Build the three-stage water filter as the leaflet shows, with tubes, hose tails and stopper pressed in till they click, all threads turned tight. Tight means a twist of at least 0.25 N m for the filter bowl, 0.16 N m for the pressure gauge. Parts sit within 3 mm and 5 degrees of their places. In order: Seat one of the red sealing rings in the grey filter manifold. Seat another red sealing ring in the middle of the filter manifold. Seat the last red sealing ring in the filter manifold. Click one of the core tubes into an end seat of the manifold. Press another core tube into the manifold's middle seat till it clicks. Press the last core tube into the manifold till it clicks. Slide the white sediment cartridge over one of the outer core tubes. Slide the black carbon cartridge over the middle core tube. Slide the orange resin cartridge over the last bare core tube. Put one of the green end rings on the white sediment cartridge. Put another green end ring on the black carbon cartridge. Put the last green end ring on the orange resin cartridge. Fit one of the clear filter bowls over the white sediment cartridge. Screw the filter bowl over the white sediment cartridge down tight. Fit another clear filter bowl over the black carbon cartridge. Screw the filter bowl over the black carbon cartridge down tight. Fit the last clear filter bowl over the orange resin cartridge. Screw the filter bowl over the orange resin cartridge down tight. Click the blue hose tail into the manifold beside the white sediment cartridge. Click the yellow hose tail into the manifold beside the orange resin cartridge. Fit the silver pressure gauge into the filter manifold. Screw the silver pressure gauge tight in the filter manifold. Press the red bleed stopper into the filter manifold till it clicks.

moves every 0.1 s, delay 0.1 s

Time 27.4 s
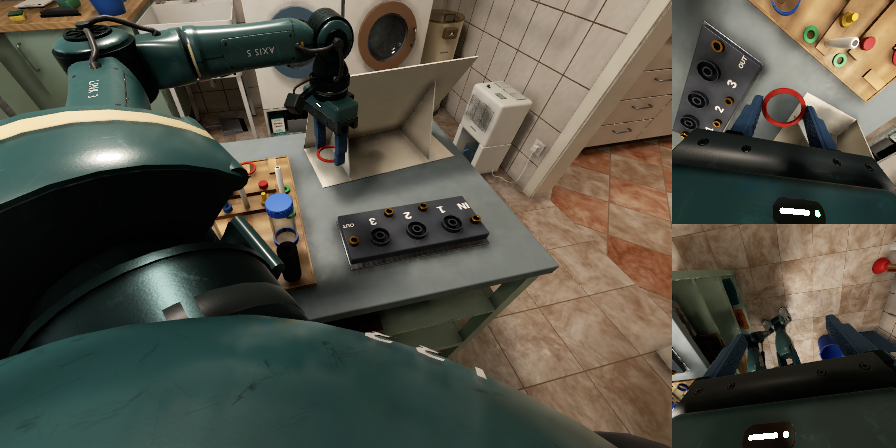C550 R614562213500600500530500405110e590498143 L506594372499600500446500584057e437539347 E550549

L551512482500514500500
L552511484500515500500
L552511485500515500500
L552511486500514499500e548501509
L552511486500514499500e549501505
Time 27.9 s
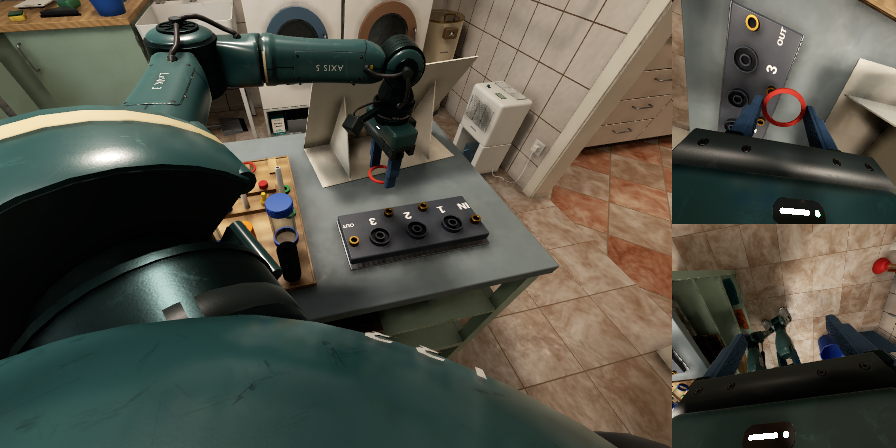C550 R614562213500600500530500405110e590498143 L533600363499600500470500596057e461540353 E550549

L552511486500514500500e550502502
L551513485500514500500
L550516486500514499500
L547521487500513499500
L538527490500511500500
